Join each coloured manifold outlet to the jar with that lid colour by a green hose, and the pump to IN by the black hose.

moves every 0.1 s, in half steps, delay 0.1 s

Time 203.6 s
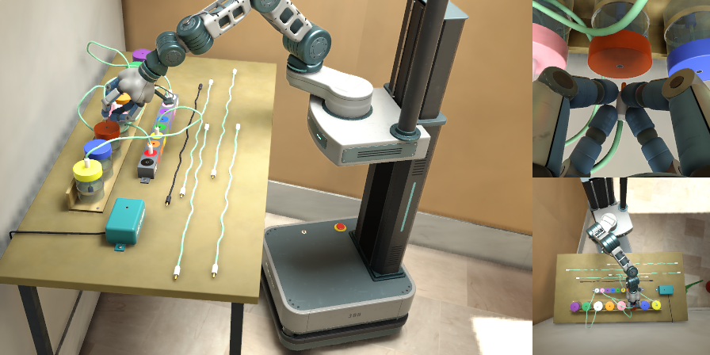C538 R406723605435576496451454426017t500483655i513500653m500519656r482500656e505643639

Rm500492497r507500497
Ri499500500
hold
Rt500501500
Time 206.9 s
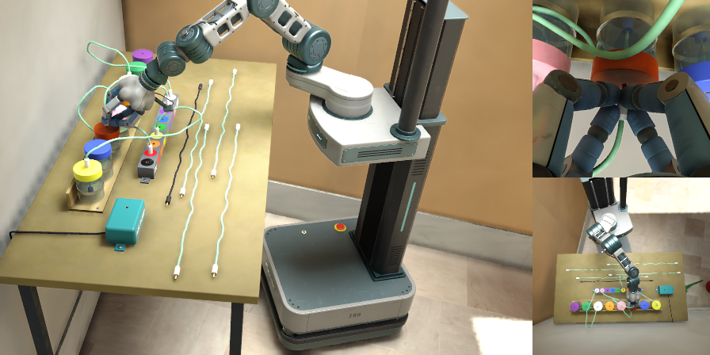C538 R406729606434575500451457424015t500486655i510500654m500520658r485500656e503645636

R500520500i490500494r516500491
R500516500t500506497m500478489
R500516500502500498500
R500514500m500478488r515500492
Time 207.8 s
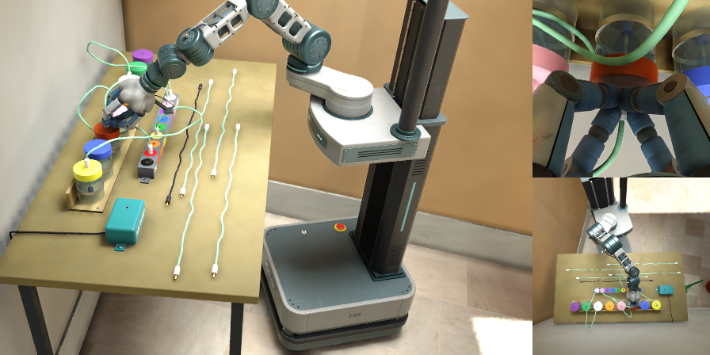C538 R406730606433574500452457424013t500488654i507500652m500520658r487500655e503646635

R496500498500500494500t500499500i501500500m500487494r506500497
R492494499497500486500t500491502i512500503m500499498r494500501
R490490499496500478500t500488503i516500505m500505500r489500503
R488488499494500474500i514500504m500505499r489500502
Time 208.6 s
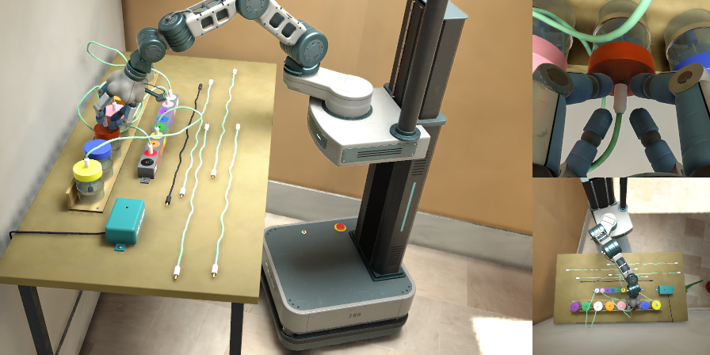C538 R403728606450587497443465425031t500476657i524500657m500525657r473500658e497647636

hold
Rr500500501
Rt500511500i488500500m500488500r513500500
R500504500498500500500r514500499
R500508500t500504499i497500499m500497499r506500498
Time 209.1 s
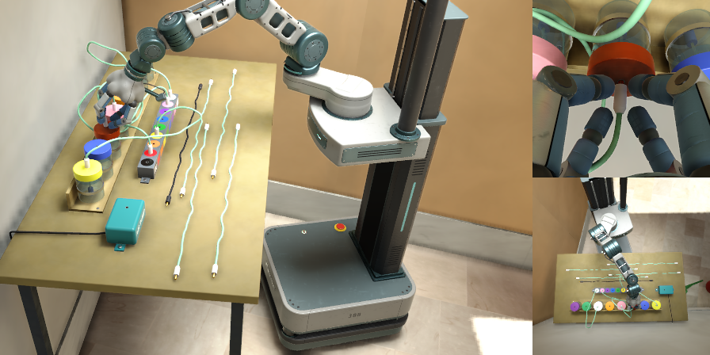C538 R403727606450587497443465425019t500482658i519500658m500519658r478500659e497647636

R502510500t500508496i487500494m500487494r516500493
R502512498t500517490i474500484m500472483r530500482
R502514498t500525484i463500473m500461471r541500470
R504520496t500523484i466500472m500459468r543500467
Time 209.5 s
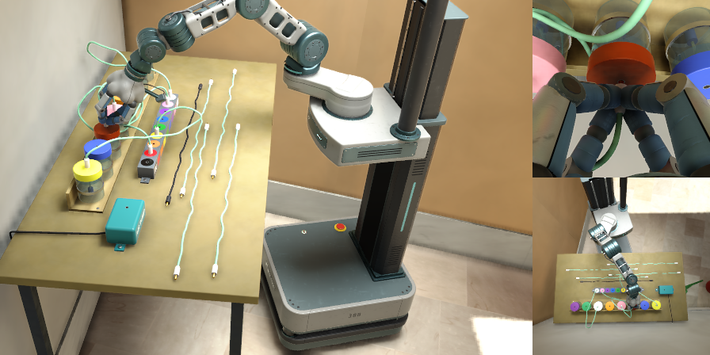C538 R403728606449586496443464426006t500490654i509500654m500515657r483500657e497647637

R504524498
R504530498
R504534500
R506540500
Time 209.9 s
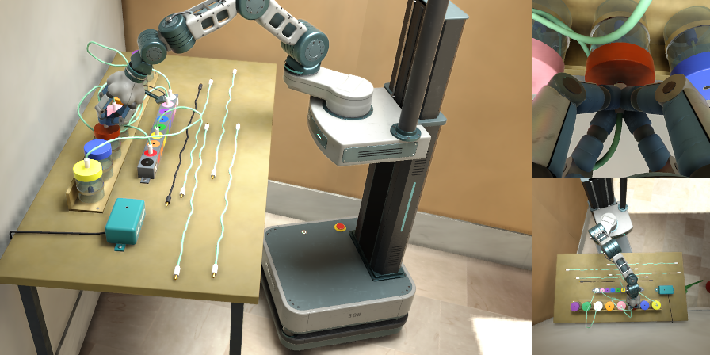C538 R403729606449586496444463426005t500491654i508500654m500514656r483500657e497647637

R504540500
R502544500
hold
Rr543500467
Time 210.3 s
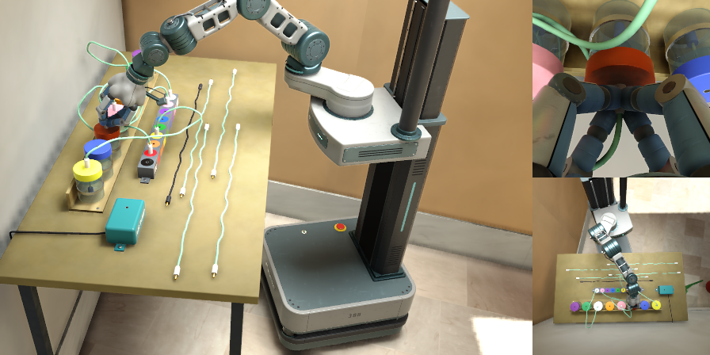C538 R403729605447585496444462426005t500491654i508500654m500514656r483500657e497647637

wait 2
R502522500
R502502500
R502494498
R502490498
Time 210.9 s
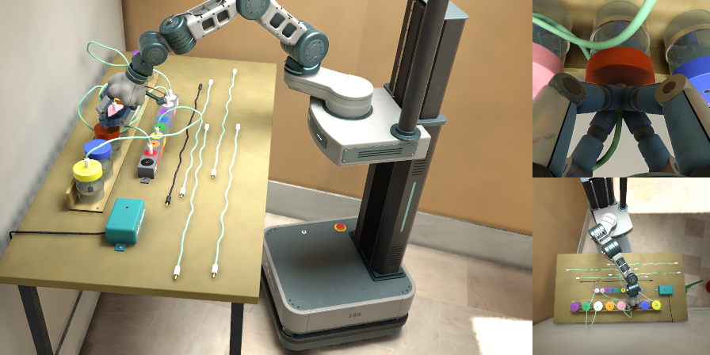C538 R403729606449586496444463426005t500491654i508500654m500514656r484500657e497647636

R502494498t500520487i469500476m500463472r540500470
R502498500500500500500t500521486i469500474m500462470r541500468
R502500500t500522485i467500472m500460468r542500466
hold
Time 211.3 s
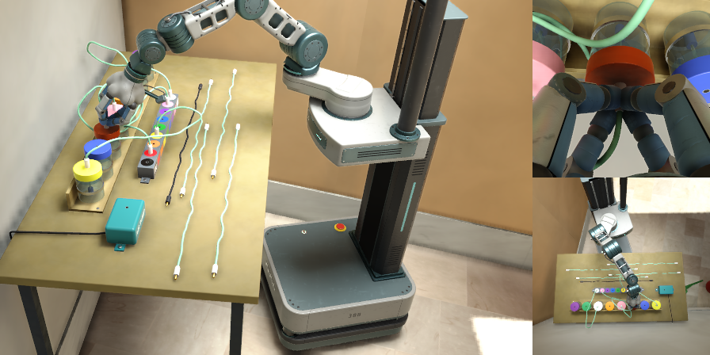C538 R403729605450587497443464426004t500491654i508500654m500514656r484500657e497647636

hold
R500500500t500519487i471500476m500464472r539500470
R500496500t500506495i487500490m500481486r522500485
R510482499t500491502i508500501m500502498r500500497
R528464500498502498500t500485504i516500504m500511501r492500500
R556440502486510495500i515500504m500513503r490500501e547464536
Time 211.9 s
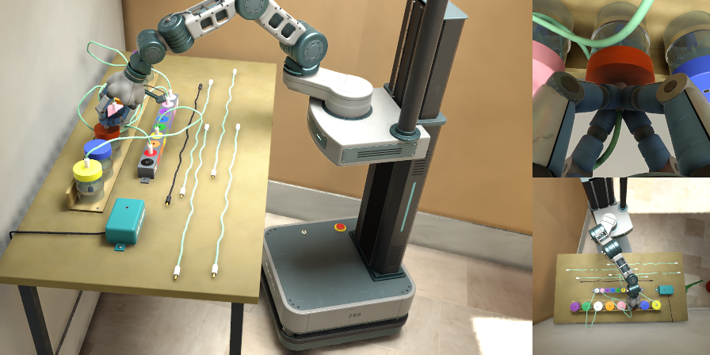C538 R404728605450587497443465426007t500488654i510500653m500514655r484500656e497646636

R576428502471520490500r492500501
R587440503461530483500m500504501r496500501
R588458499454536478500m500501500r499500500
R586472495452538474500m500499500r501500500
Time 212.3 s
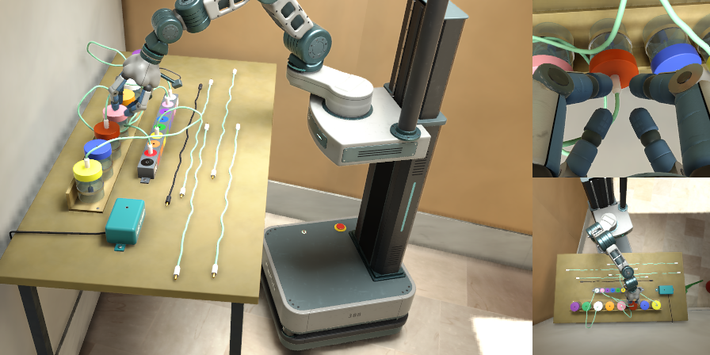C538 R418715605454588488432456441031t500476658i524500657m500525658r474500658e509637646

R582482498452540472500
R578492496453540470500
R576498492453538468500
R574502492455538463500
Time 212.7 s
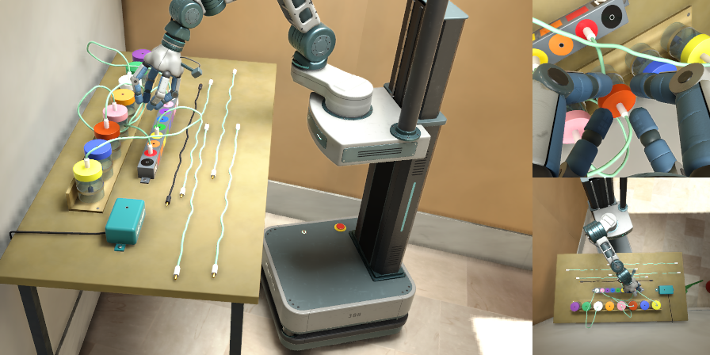C538 R435711603464588469413456478030t500475658i525500657m500525658r475500657e519631656

R572506492457538461500
R567516487459536459500
R565526481459536459500
R550542476460536457500
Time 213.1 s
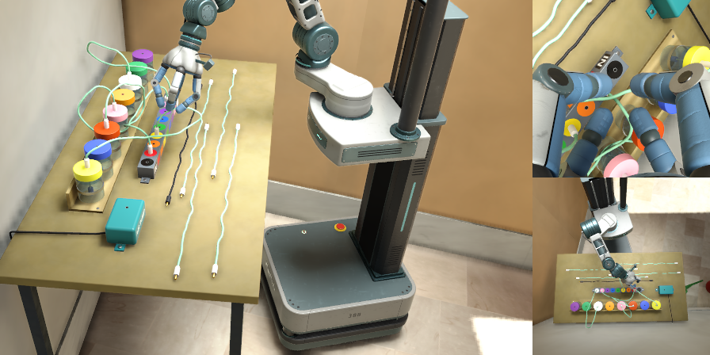C538 R450712600474584451403478513030t500475658i525500657m500525658r475500657e524629663

R538556469462534453500
R519570464464532451500
R509578459464530451500
R505586456466530451500e412568483
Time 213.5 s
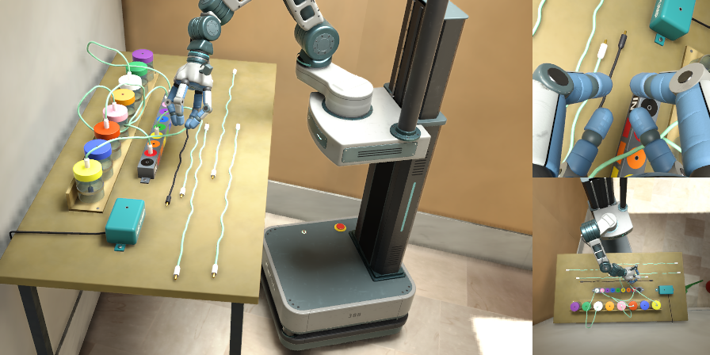C538 R459722594485574435409516538030t500475658i525500657m500525658r475500657e517633664

R502590454468528452500e412582481
R501582460477520462500
R500564470486512475500
R501536484493506489500
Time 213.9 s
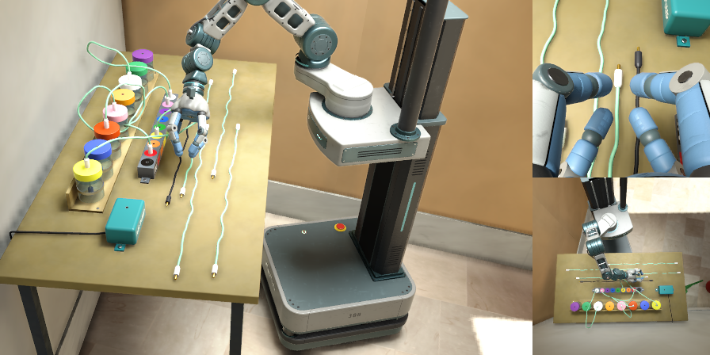C538 R459739584494562422428552546030t500475658i525500657m500525658r475500657e500648660

R500514494
R500502500
hold
hold
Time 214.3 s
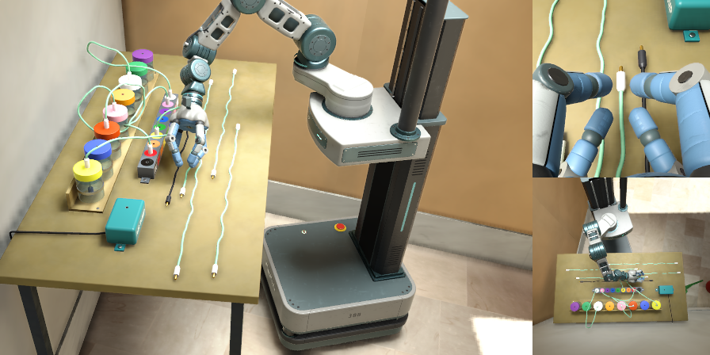C538 R459744582495560420432557547030t500475658i525500657m500525658r475500657e496652658

R496512478
R495524456
R495538440
R493542442
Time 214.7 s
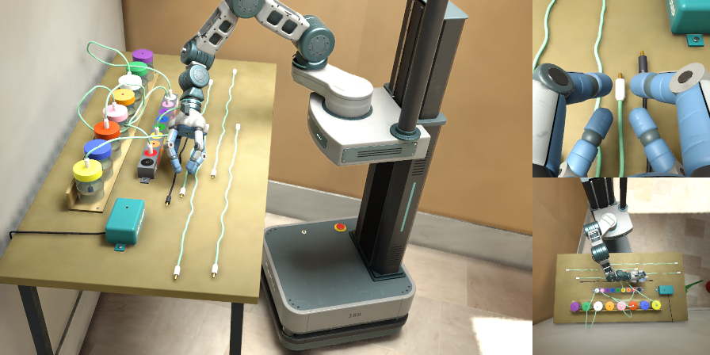C538 R459747576496560420432557546030t500475658i525500657m500525658r475500657e495654655

R497542460
R498536476
R499526492
R498516498
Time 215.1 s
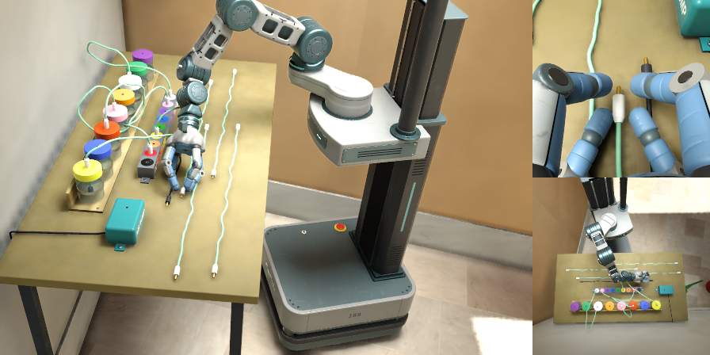C538 R458755569496560420432557546030t500475658i525500657m500524658r475500657e490660647

R500512500
hold
Rm500504501
hold
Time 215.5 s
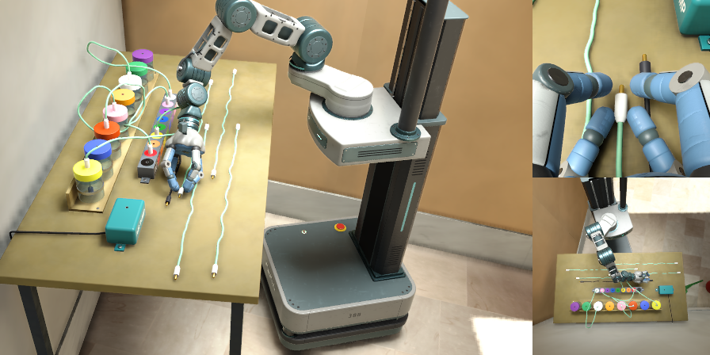C538 R458755569495560420432556547027t500475658i525500657m500521656r478500656e490661646

Rm500505502r496500502
R502506500500502500500m500506502
R502500500500506500500m500507502
R500500500500506498500r495500502
R500506502500504498500m500507502
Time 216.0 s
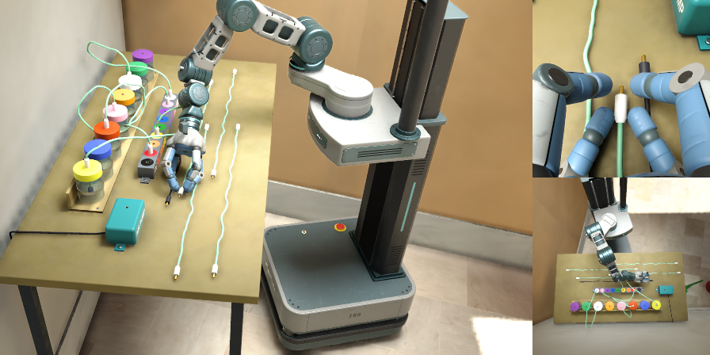C538 R458755568493560420433556548029t500475658i525500657m500523657r476500657e490660646

R500510502m500506502r496500501
R500510504
hold
Rm500507503r495500502
hold
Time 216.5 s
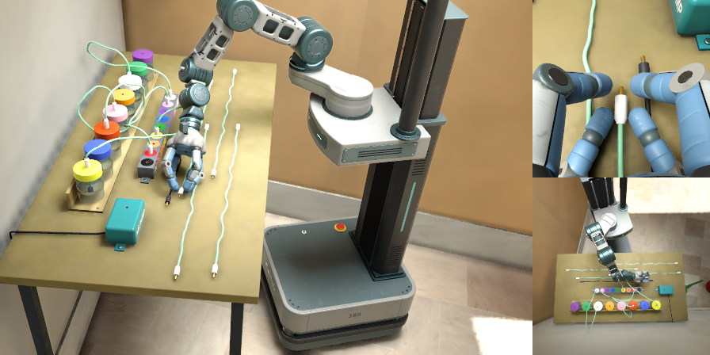C538 R458755568492560420433556549029t500475658i525500657m500524657r476500657e490660646

Rt500507500i494500500m500499502r503500501
R500514504t500503499i498500499m500499500r501500500
R500514502t500505498i493500498m500494498r506500498
Rt500506497i490500496m500490496r510500496
R504510500t500506498
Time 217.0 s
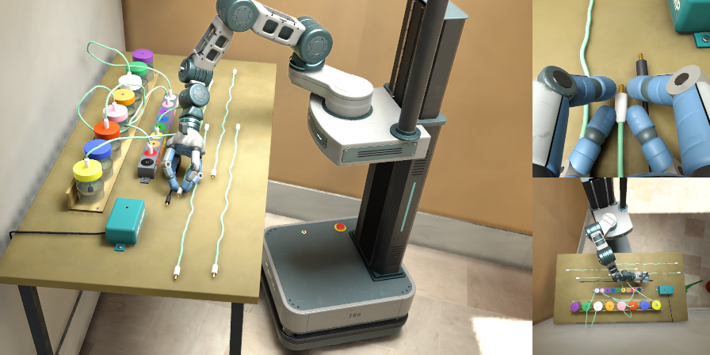C538 R457756569492560420433556549019t500481656i519500656m500519656r481500656e490660646

R506506500
R506498500
R506484500t500501500
R504468500i499500500
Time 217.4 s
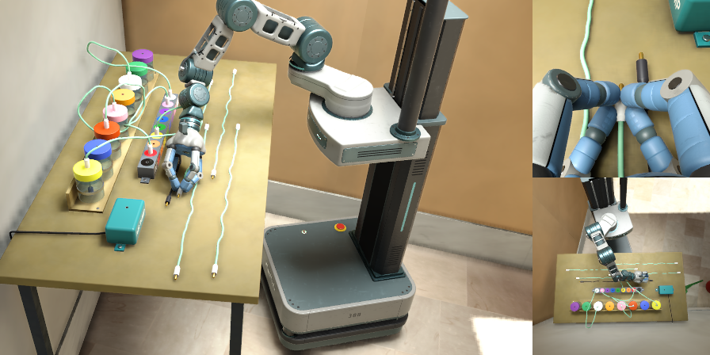C538 R457755569492560421433556549013t500486655i512500654m500518656r481500656e490660646

R496446506m500492497r508500497
R493436513
R495452510
hold
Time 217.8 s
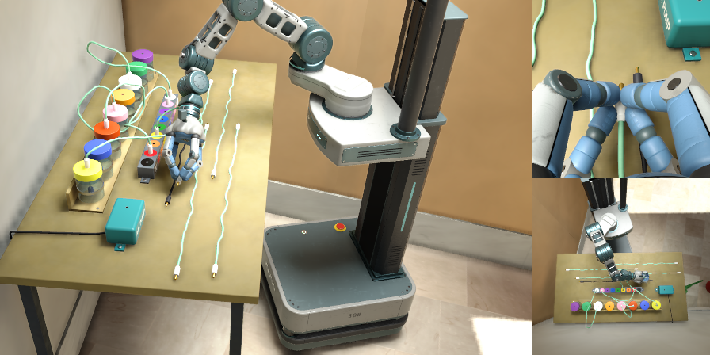C538 R457745570492560420434556549013t500486655i512500654m500518657r482500657e494653648

Rm500492496
hold
hold
hold
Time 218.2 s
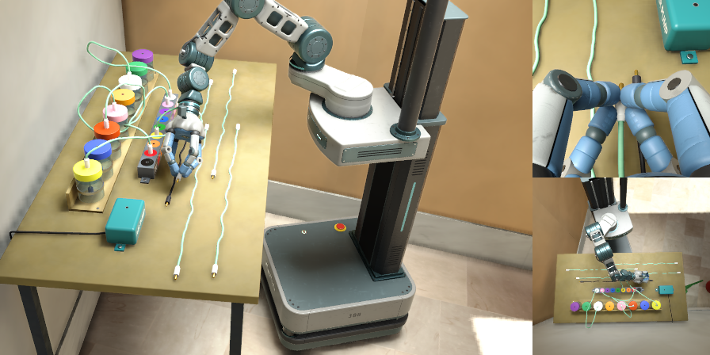C538 R457744570492560420434556549013t500486655i512500654m500518657r482500657e495652649

Rr508500496
hold
hold
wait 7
R518500503e512500505
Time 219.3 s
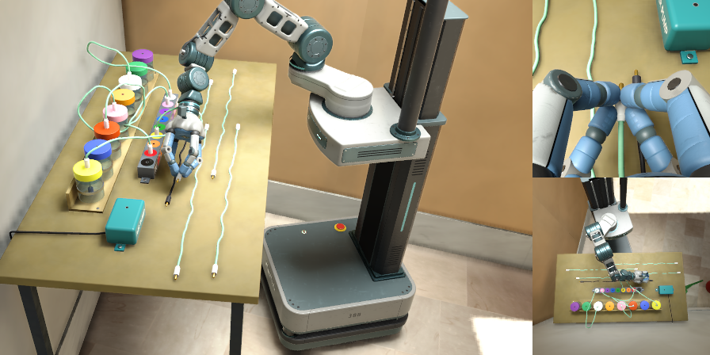C538 R457744570492560420434556549013t500486655i512500654m500518657r482500657e495652649

R542500505502500504500
R575492512509494517500
R592482521519486533500
R587460533528478544500
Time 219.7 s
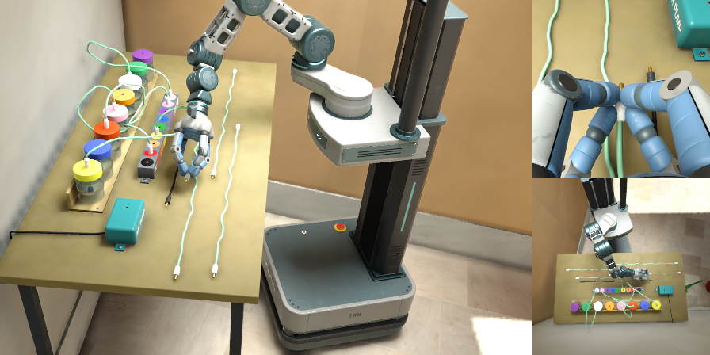C538 R465743571490562422430552549013t500486655i512500654m500518657r482500657e501648650

R566440545532474550500
R532432552534472551500
R502432554536472549500
R478438552538470547500
